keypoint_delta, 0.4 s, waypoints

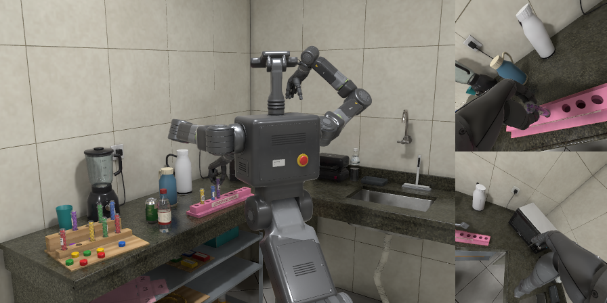R 323 143 2065, 0 100 0, -40 0 92, 96, tips 15 -12 123, 21 106 124, 4 106 125, -13 107 122, -28 104 102. L -55 550 2007, 0 100 0, 89 0 -46, 13, tips 15 -32 124, 23 -61 125, 7 -60 125, -11 -43 56, -22 -41 51. Base. Camera 681, 0 19 98, 100 1 0

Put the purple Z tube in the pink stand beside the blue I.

R501500500499501501499500501 L500528500487501507511501495t501487496i499506499m500507497r500500500l501500501 B500500500
